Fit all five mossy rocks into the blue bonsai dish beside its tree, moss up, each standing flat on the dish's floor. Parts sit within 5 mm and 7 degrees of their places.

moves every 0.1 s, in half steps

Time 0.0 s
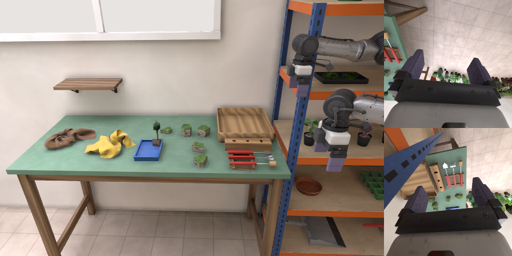C527 R606597512500600500495500400094e687556520 L602620425500600500495500400094e665565374

hold
Re500508483
Re499522458
Re497530439
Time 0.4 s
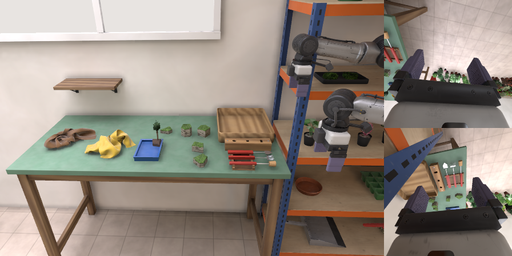C527 R606597512500600500495500400094e687558516 L602620425500600500495500400094e665565374

Re495528434
Re492524433
Re488522432
Re490516450
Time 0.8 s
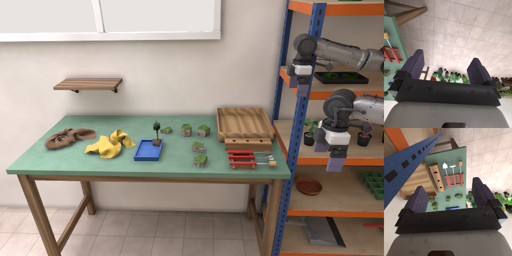C527 R606597512500600500495500400094e685564502 L602620425500600500495500400094e665565374

hold
hold
hold
Re496504482
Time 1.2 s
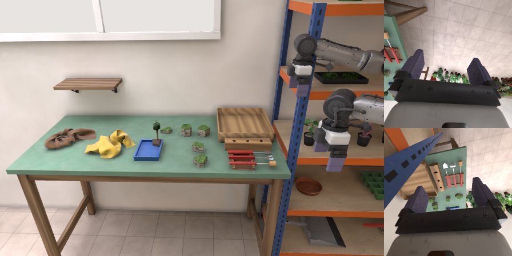C527 R606597512500600500495500400094e685565499 L602620425500600500495500400094e665565374

Re492506471
hold
hold
hold
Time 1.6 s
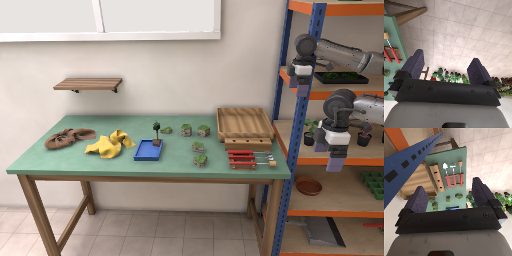C527 R606597512500600500495500400094e684566495 L602620425500600500495500400094e665565374

hold
hold
B503500500
B510500500
B518500500
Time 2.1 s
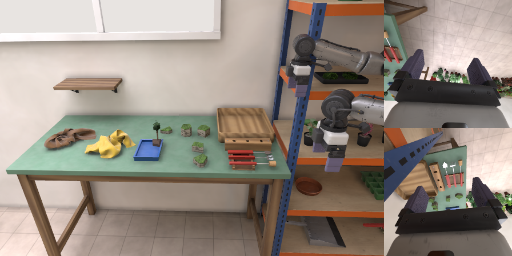C527 R604597512500600500495500400094e682566496 L601620425500600500495500400094e663565375

B526500500
B533500499
B540500499
B546500499
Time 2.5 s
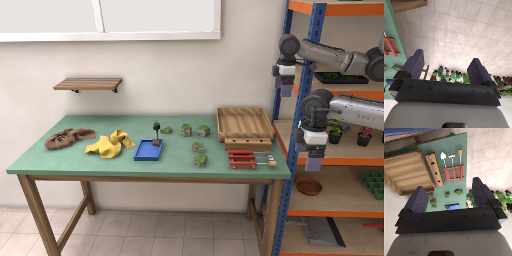C527 R588597513500600500494500400094e669566496 L584620427500600500494500400094e650565375

B552500500
B557500500
B561501499
B565501499
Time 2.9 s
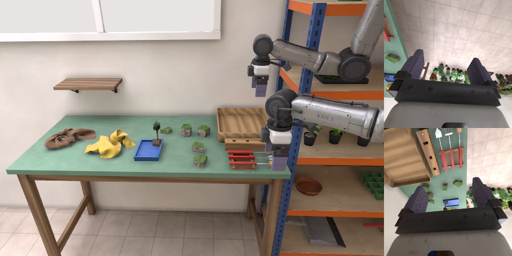C527 R564597515500600500494500400094e645566497 L559620428500600500494500400094e626565376

B569500499
B571500499
B572500499
B572501500
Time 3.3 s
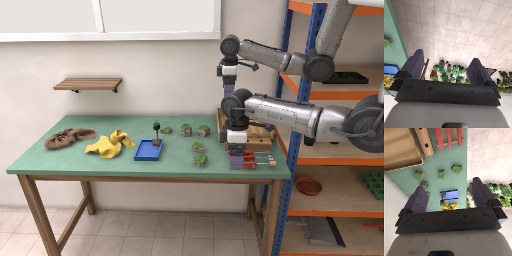C527 R533597517500600500494500400094e615566499 L529620430500600500494500400094e596565378

B572501499
B571500499
B569500499
B566501499
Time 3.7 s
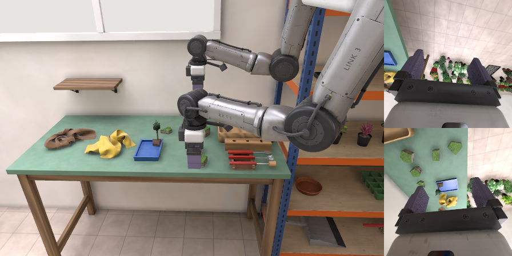C527 R503597519500600500494500400094e585566501 L498620432500600500494500400094e565565380

B562501499
B559501500
B554501500
B548500499
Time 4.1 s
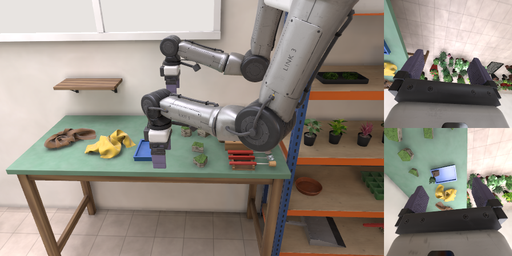C527 R481597519500600500494500400094e560566502 L476620433500600500494500400094e539565381

B541500499
B535501500
B528501500
B520500500
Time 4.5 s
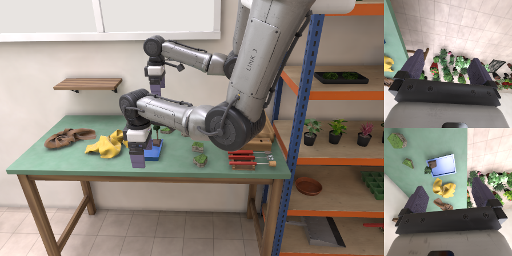C527 R464597520500600500494500400094e544566503 L460620434500600500494500400094e524565382

B512500500
B505500500
hold
hold
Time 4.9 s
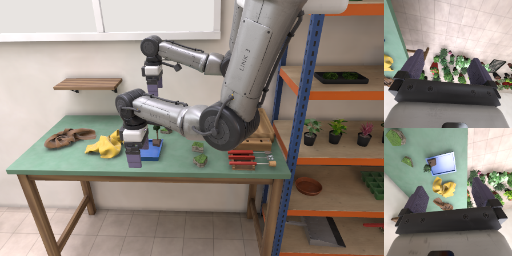C527 R463597521500600500494500400094e541566503 L458620434500600500493500400094e521565382

hold
hold
hold
hold
R500506500 L500506500
